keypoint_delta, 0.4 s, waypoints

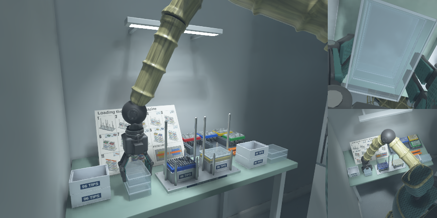R -103 356 609, -1 100 1, 91 0 40, 81. Base. Camera 423, 0 18 98, 100 0 0

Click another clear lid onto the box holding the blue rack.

R514354506505500527497500474 B500500500
